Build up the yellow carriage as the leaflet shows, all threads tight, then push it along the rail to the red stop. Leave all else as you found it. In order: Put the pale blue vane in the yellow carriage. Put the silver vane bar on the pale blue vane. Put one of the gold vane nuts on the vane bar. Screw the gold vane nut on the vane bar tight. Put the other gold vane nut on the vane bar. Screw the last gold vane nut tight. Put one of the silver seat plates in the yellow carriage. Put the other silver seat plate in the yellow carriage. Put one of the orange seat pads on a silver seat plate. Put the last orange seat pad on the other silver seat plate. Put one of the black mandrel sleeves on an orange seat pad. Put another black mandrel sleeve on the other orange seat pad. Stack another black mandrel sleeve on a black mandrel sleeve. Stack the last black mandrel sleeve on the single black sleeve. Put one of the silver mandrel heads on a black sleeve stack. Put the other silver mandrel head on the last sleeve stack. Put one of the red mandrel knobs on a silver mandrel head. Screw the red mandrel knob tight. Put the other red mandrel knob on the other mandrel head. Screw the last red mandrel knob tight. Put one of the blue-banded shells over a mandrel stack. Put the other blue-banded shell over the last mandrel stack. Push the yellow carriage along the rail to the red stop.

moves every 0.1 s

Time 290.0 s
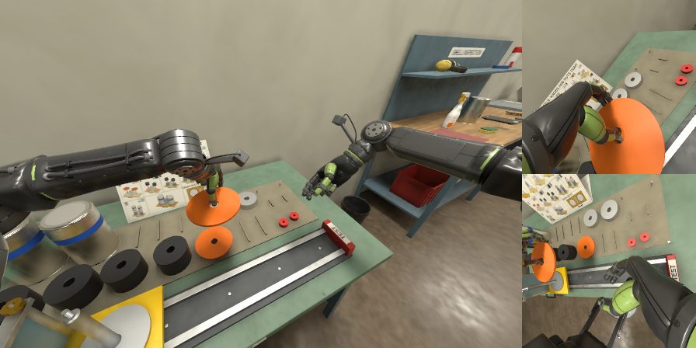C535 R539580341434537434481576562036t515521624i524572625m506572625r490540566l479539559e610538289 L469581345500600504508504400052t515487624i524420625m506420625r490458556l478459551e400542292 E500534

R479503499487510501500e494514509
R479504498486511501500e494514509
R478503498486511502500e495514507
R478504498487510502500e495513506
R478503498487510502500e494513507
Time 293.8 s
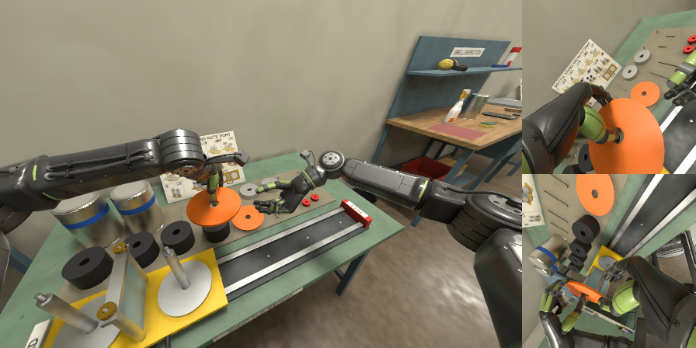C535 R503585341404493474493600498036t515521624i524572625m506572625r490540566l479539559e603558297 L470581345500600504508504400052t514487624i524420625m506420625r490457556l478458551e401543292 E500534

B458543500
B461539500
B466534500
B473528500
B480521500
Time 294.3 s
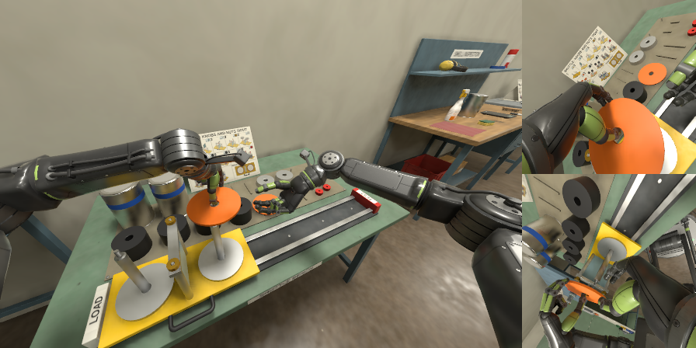C534 R503585342404493474493600498036t515521624i524572625m506572625r490540566l479539559e603558299 L470581346500600504508504400052t514487624i524420625m506420625r490457556l478458551e402543294 E500534

B487513500
hold
hold
hold
hold
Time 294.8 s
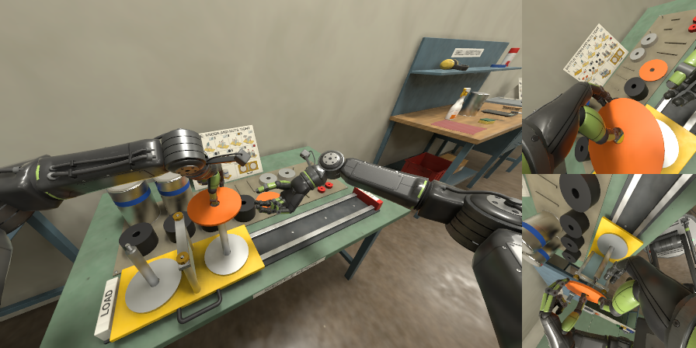C535 R503585342404493474493600498036t515521624i524572625m506572625r490540566l479539559e602558297 L470581346500600503508503400052t514487624i524420625m506420625r490457556l478458551e401543292 E500534

hold
hold
hold
Lt503473495
hold
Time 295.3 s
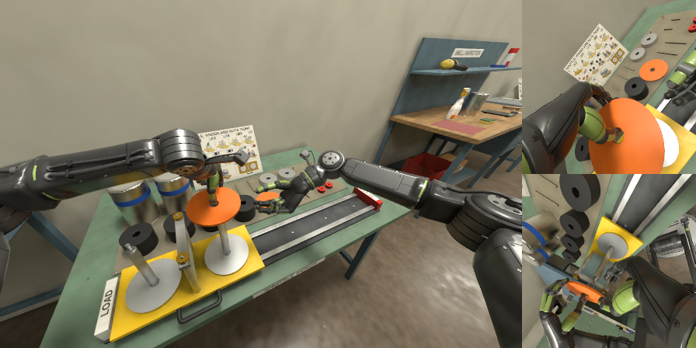C535 R503585342404493474493600498036t515521624i524572625m506572625r490540566l479539559e602558297 L470581345500600504508504400052t514487624i524420625m506420625r490457556l478458551e401543292 E500534

hold
R492498497
R483497495500499500500
R479497495
R479498495500499499500
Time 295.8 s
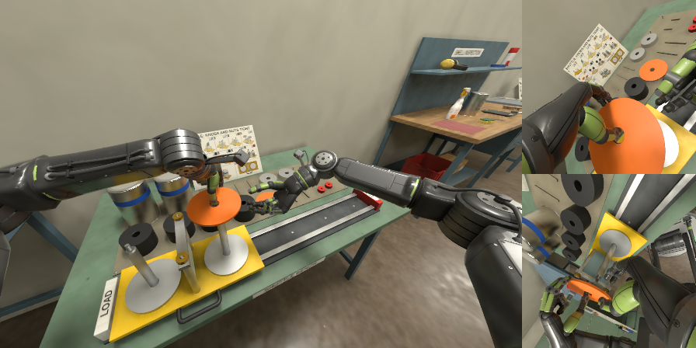C535 R497584341404493473493600498036t515521624i524572625m506572625r490540566l479539559e599558299 L470581345500600504508504400052t515487624i524420625m506420625r490457556l478458551e401543292 E500534

R481499495
R483499494
R485499494
R487499495
R492499496
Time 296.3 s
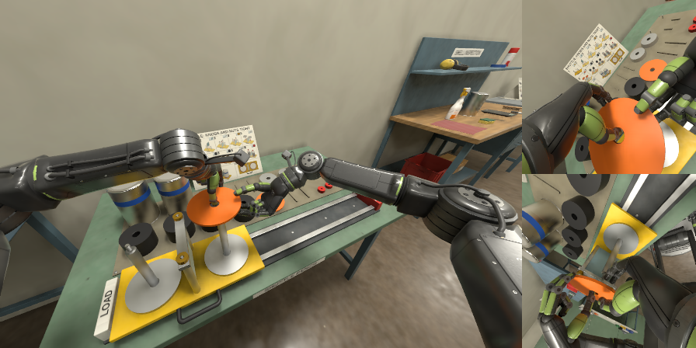C535 R488584338404494472494600498036t515521624i524572625m506572625r490540566l479539559e594557302 L470581345500600504508504400052t515487624i524420625m506420625r490457556l478458551e401543292 E500534

hold
hold
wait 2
Rt500504500i500495500m500496500
hold
Rt500504500i500495500m500495500
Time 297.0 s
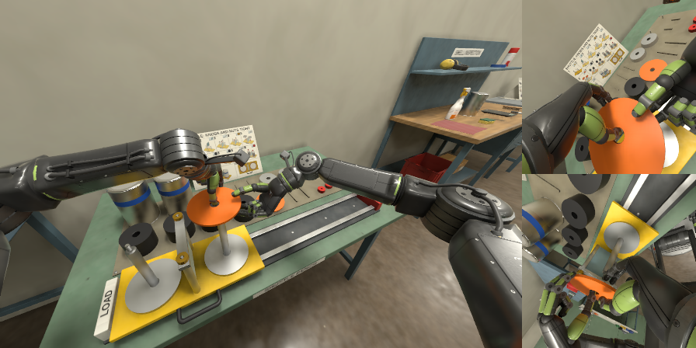C535 R487584338404494472494600498031t515524624i524569625m506570625r490540566l479539559e594557302 L470581345500600504508504400052t515487624i524420625m506420625r490457556l478458551e401543292 E500534

Rt500503500i500495500m500496500
Rt499503500i500495500m500496500
Ri500495500m500496500 Lt501473495
Rt500503500i500494500m500495500
Rt500503500i500495500m500496500
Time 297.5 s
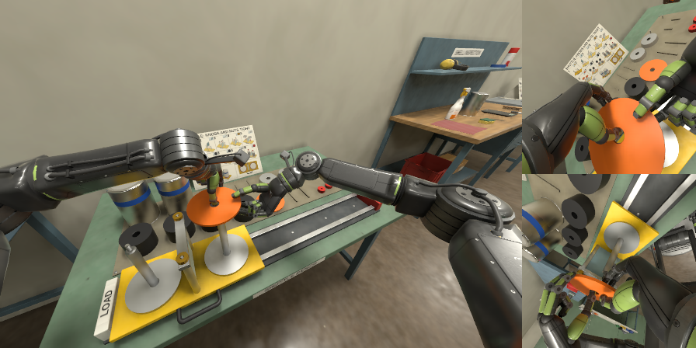C535 R487584338404494472494600498020t515527624i524562626m506564625r490540566l479539559e594557302 L470581345500600504508504400052t515487624i524420625m506420625r490457556l478458551e401543292 E500534

Rt500503500i500494500m500495500
Rt500503500i500494500m500495500
Rt500504500i500494500m500495500
Ri500494499m500495500
Rt500504500m500495500
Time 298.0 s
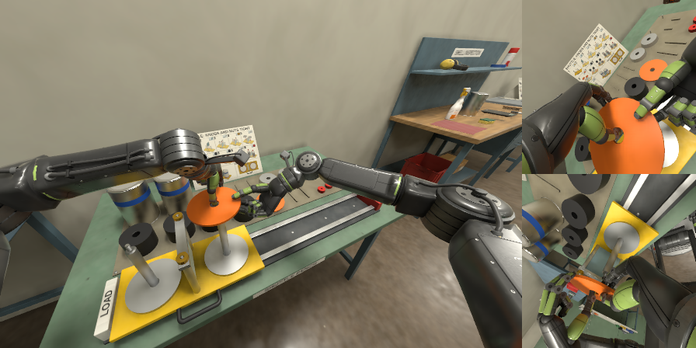C535 R487584338404494472494600498008t515532624i524553626m506556625r490540566l479539559e594557302 L470581345500600504508504400052t515487624i524420625m506420625r490457556l478458551e401543292 E500534

Rt500504500i499499499m500495500
Rt500502500i499500500m500496500
Rt501506498i498496498m500498498r500500499
Rt501514495i498491497m500495496r500500497l500500497
Rt502520492i497488495m499492494l501500497
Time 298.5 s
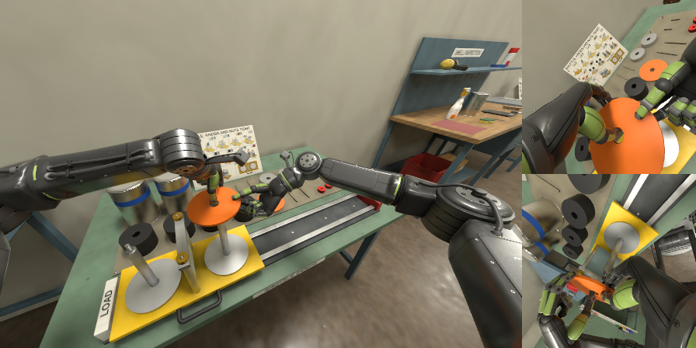C535 R487584338404494472494600498002t515535624i524552625m506553624r490540564l478539558e594557302 L470581345500600504508504400052t515487624i524420625m506420625r490457556l478458551e401543292 E500534

Rr500500497
Rm499491496r500500497l501501498
Rm500492496l501500498
Rr500500497l500500498
Rr500500497l500500498
Lt501479497i499509499m500511498
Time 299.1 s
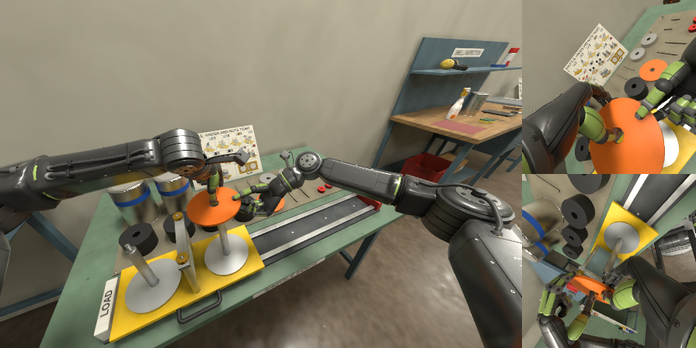C535 R487584338404494473494600498001t515536623i523552625m506552624r491540560l479540554e594557302 L470581345500600504508504400052t515487624i524420625m506420625r490457556l478458551e401543292 E500534

Rr500501498l500501498 Lt500493500i500503500m500504500
Lt500501500i500499500m500499500
Lt500503500i500497500m500497500
Rr499501498l500501499 Lt500504500i500495500m500495500
Lt500509500i500490500m500490500r500500503l500500503
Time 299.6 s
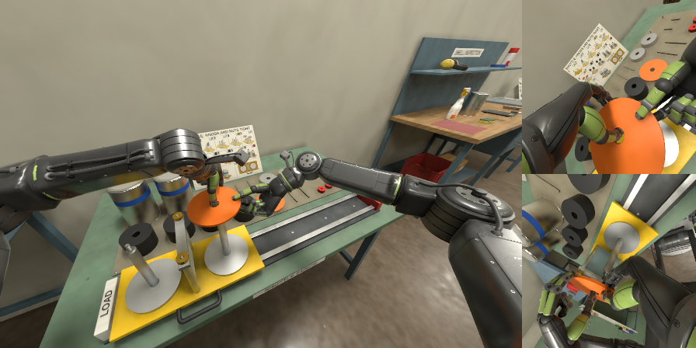C535 R487584338404494473494600498001t515536623i523552625m506552624r490541558l479541552e594557302 L470581345500600504508504400058t515490624i524417625m506417626r490457556l478458551e401543292 E500534

Lt500507500i500493500m500493500r500501503l500501503
Rt501518493r500502499l500501499 Lt500504500i500497500r500502507l501502506
Lr500501504l500501504
Lt500499500m501501500l500500503
Lr500500502l500500502
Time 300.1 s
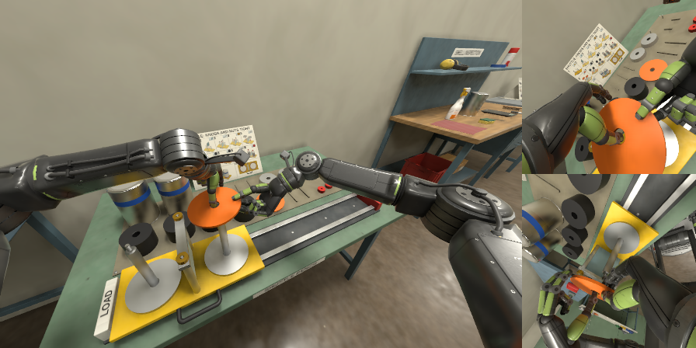C535 R487584338404494472494600498001t515536623i523552625m506552624r490543556l478542551e594557302 L470581345500600503508503400070t515496625i524411626m506411626r490459562l478460557e401543292 E500534

Lr500500502
hold
Lr500500502l501500501
hold
L500497499
L500488499r500501501l500501501
L500478499
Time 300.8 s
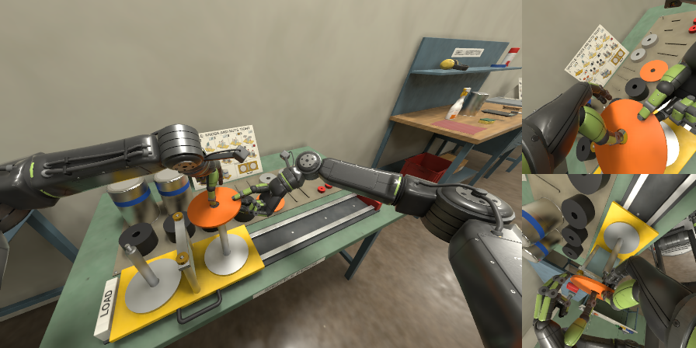C535 R487584338404494472494600498001t515536623i523552625m506552624r490543556l478542551e594557302 L470578345500600503508503400070t515496625i524411626m507411626r490460565l479461559e401542292 E500534

L497473498500502500500
L491473498500505499500
L481481497499510498500
L472492496498514497500
L468498496497516496500
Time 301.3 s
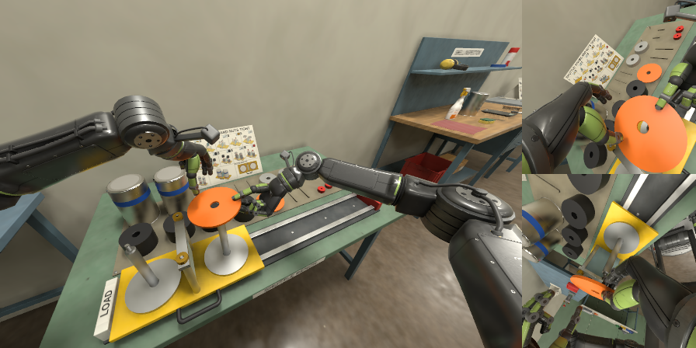C535 R487584338404494472494600498001t515536623i523552625m506552624r490543556l478542551e594557302 L460569344504600501491501400070t515496625i524411626m507411626r490460566l478461560e393541285 E500534

L467499496497517496500
L468499496498517496500
L469498496498517496500
L469498496497517496500e484507477
L469498496497516496500
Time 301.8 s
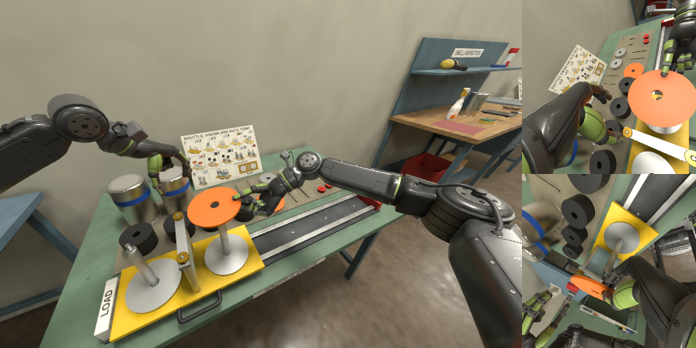C535 R487584338404494473494600498001t515536623i523552625m506552624r490543556l478542551e594557302 L443568342511599494460499409070t515496625i524411626m507411626r490460566l478461560e382547271 E500534

L469498496498516497500
L469499496498517497500
L469499496497517496500
L470499496497517497500
L473498497498515497500
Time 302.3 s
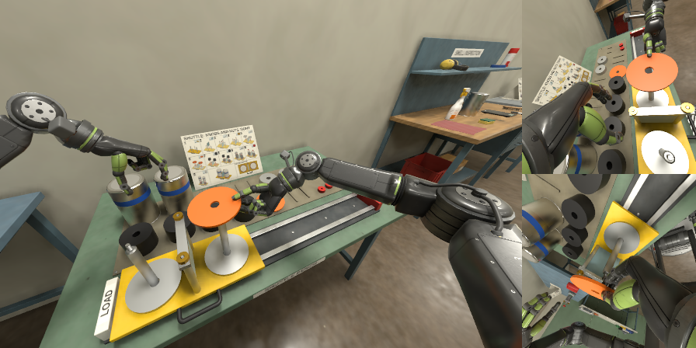C535 R487584338404494473494600498001t515536623i523552625m506552624r490543556l478542551e594557302 L425568340515598485433499426070t515496625i524411626m507411626r490460566l478461560e379550266 E500534

L477498497498513498500
L483498497499510498500
L489499497499507499500
L494499498
L499498499500501500500
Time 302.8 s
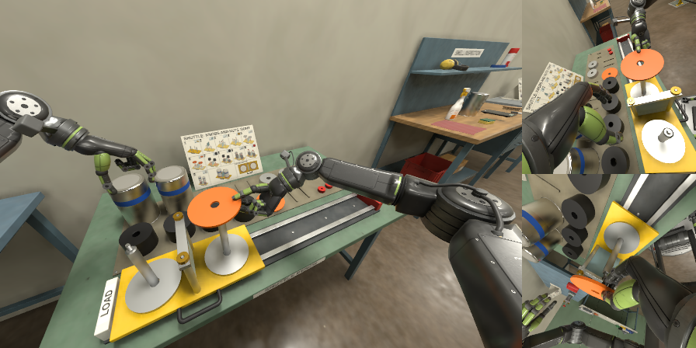C535 R487584338404494472494600498001t515536623i523552625m506552624r490543556l478542551e594557302 L418568339516597482423501436070t515496625i524411626m507411626r490460566l478461560e379551267 E500534

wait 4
L502499499
hold
hold
hold
R503508499499500503500t501518493i498490496m499493497
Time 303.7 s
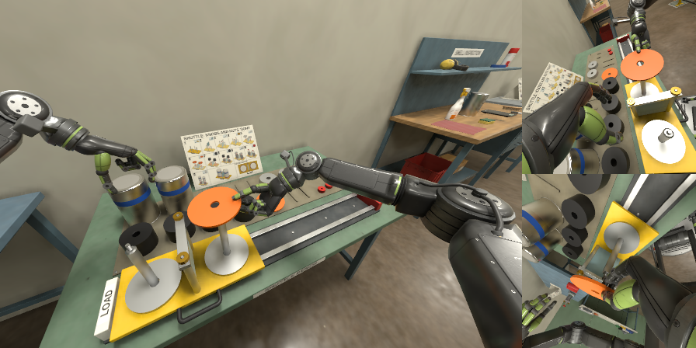C535 R487584338404494472494600498001t515536623i523552625m506552624r490543556l478542551e594557302 L418568339516597482423501436070t515496625i524411626m507411626r490460566l478461560e379551267 E500534

R506518498498500505500e504516497
R507521499498500505500
R505519499498500504500
R503517498
R501514499
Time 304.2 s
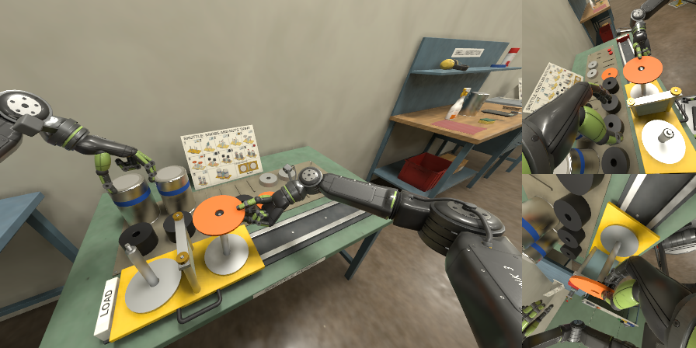C535 R489594338405486473487599494001t514536623i524552625m505553625r490543556l478542551e595566301 L418568339516597482423501436070t515496625i524411626m507411626r490460566l478461560e379551267 E500534

R501507499
R501502498
hold
R501499499
hold
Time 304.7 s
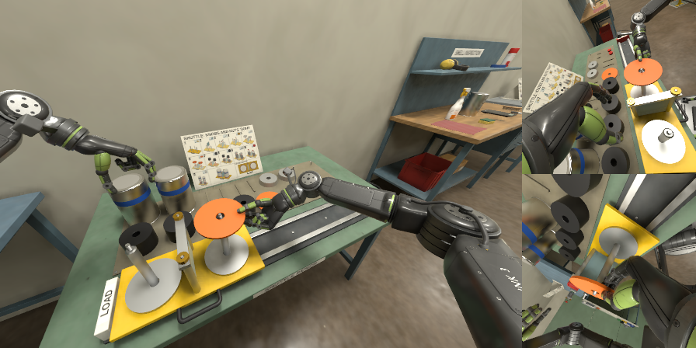C535 R489597338405487473488599494001t514536623i524552625m505553625r490543556l478542551e595567301 L418568339516597482423501436070t515496625i524411626m507411626r490460566l478461560e379551268 E500534

hold
hold
R501501498499500501500
R501503498
R501505498498500500500
R501505498
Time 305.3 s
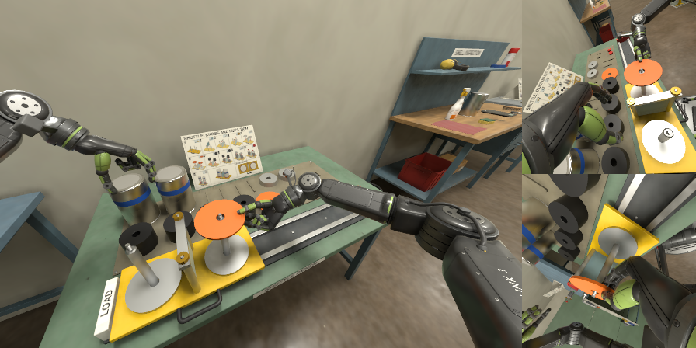C535 R489598338405486473487599493001t514536623i524552625m505553625r490543556l478542551e595568301 L418568339516597482423501436070t515496625i524411626m507411626r490460566l478461560e379551268 E500534

R501505498499500500500
R501504499
R501504499
R501504499
R501504499
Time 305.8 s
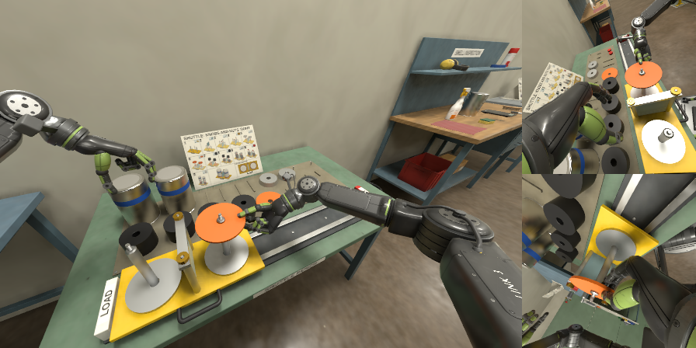C535 R489601337405486473488599492001t514536623i524552625m505553625r490543556l478542551e594570301 L418568339516597482423501436070t515496625i524411626m507411626r490460566l478461560e379551268 E500534

R501504499
R501502499
R501500499
hold
hold
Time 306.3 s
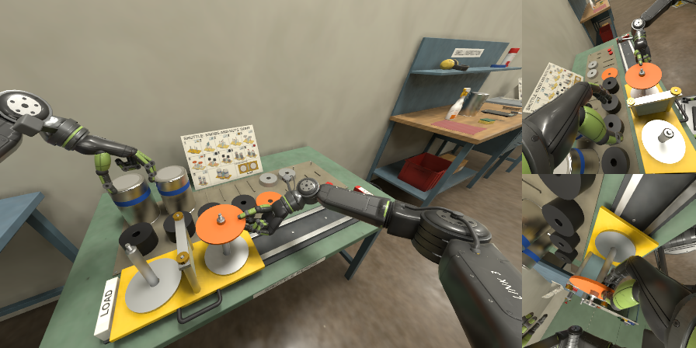C535 R489603337405486473488599492001t514536623i524552625m505553625r490543556l478542551e594571301 L418568339516597482423501436070t515496625i524411626m507411626r490460566l478461560e379551268 E500534

Rt500510497i499495498m500496498
Rt500501500i500499500m500499500
Rt500498500i500502500m500502500
Rt500497500i500504500m500504500
Rt500492499i500513500m500512500r500499502l500499501
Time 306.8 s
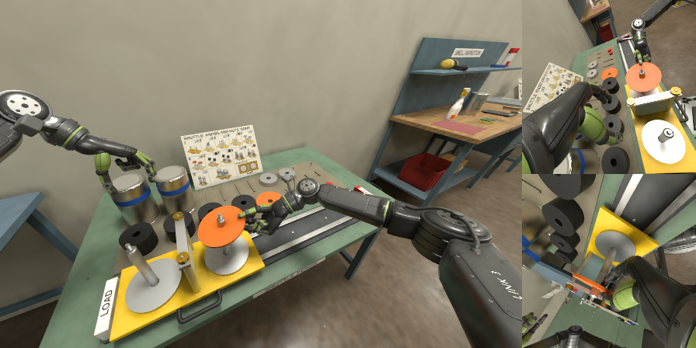C535 R489603337405486473487599492008t514532624i524554625m506555625r490543556l478542551e594571301 L418568339516597482423501436070t515496625i524411626m507411626r490460566l478461560e379551268 E500534

Rt501488500i500516500m500516500r500498504l500499502
Rt501493500m500512500r500499503l501498505
Rt501498501i500506500m501505501r500499506l500499503
Ri500501500r500499505l501498505
Rr500500504
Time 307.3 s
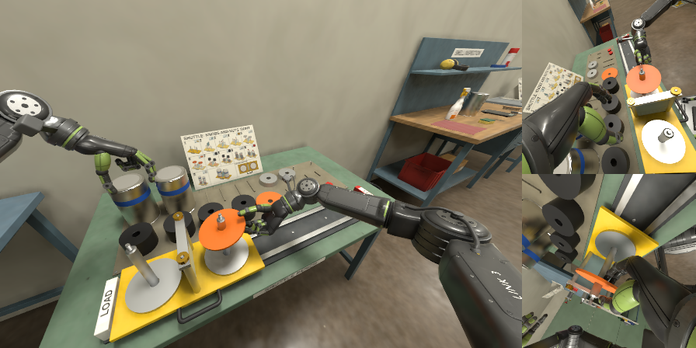C535 R489603337405486473487599492029t515525625i524569625m506569626r490541563l478540556e594571301 L418568339516597482423501436070t515496625i524411626m507411626r490460566l478461560e379551268 E500534

R501501499500500498500t500501500r500500502l501499504
R501504498501501494500m500500499r500500502l500500502
R501507497502503489500
R501510497503504486500l500500501e496476506
R501512496503503484500r500500501e494473506
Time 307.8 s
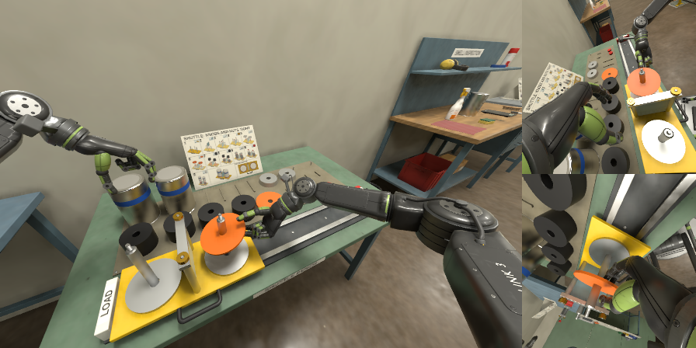C535 R490608337403504477505600495028t515525624i524568625m507569625r490541565l478539559e594565302 L418568339516597482423501436070t515496625i524411626m507411626r490460566l478461560e379551268 E500534

R500513496503503483500
R500514496503504483500m500499500
R500513497503504483500
R500513497503504483500
R500513496503504483500
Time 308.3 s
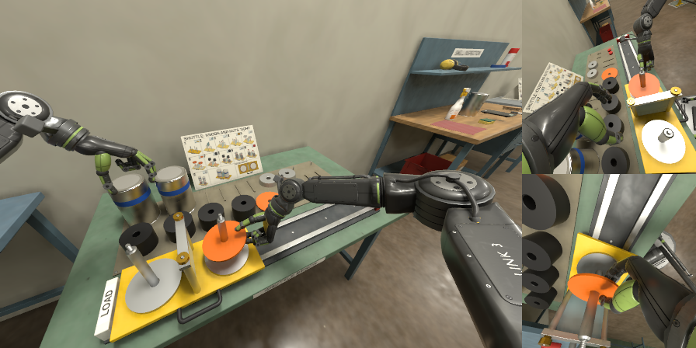C535 R490618336408536485536593499028t515525624i524568625m507568625r490541566l479539560e587552305 L418568339516597482423501436070t515496625i524411626m507411626r490460566l478461560e379551267 E500534

R500514496503503483500
R500515496503503483500
R499515497503504483500
R499514497503504484500
R500514497503503485500
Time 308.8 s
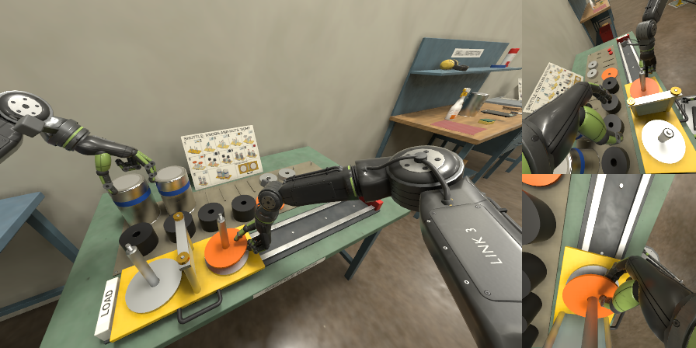C535 R490627335423563493563577501028t515525624i524568625m507568625r490541566l479539560e572542308 L418568339516597482423501436070t515496625i524411626m507411626r490460566l478461560e380551268 E500534

R501513497503503485500e473498503
R501512497503503486500e476504503
R502511497502503488500e480508503
R505508497502502491500e489508502
R511503498501501496500
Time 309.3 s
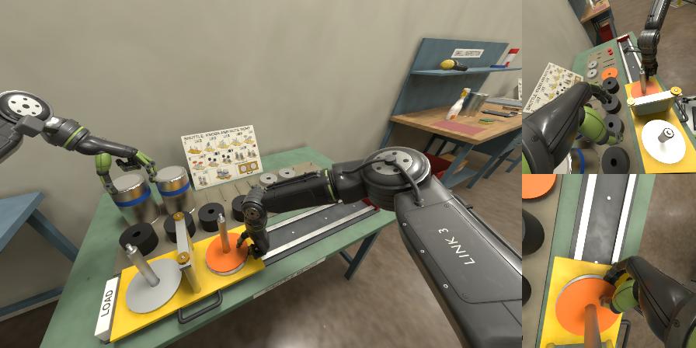C535 R492634334438579500579562501028t515525624i524568625m507568625r490541566l479539560e562543309 L418568339516597482423501436070t515496625i524411626m507411626r490460566l478461560e380551267 E500534

R515500499e514506500
R516499500e517508500
R513499499
hold
R501499499
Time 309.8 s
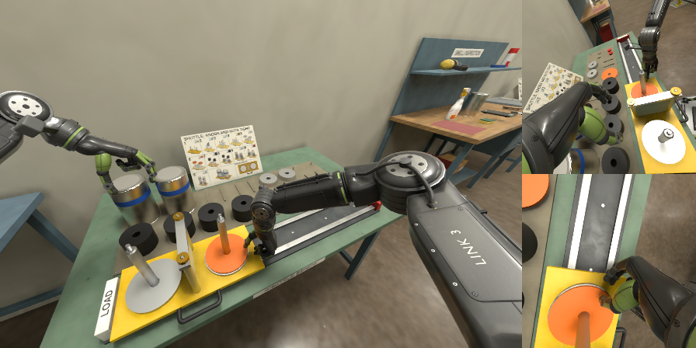C535 R497634335438579499579562500028t515525624i524568625m507568625r490541566l479539560e568545309 L418568339516597482423501436070t515496625i524411626m507411626r490460566l478461560e379551268 E500534

hold
hold
R501488499t500489500i500511500m500511500
R503477499t500478500i500522500m500522500
R509475499501497499500
